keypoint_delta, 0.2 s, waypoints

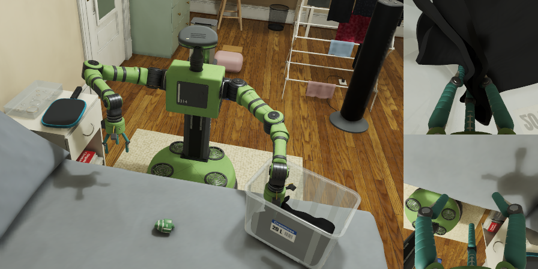R -317 1048 1310, 3 99 -14, -77 -7 -64, 89. L 359 1152 1060, 3 100 -1, 83 -3 -56, 24. Camera 1222, 4 58 81, 100 -6 0

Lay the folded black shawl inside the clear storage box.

R500500500 L499516497487501509501499500
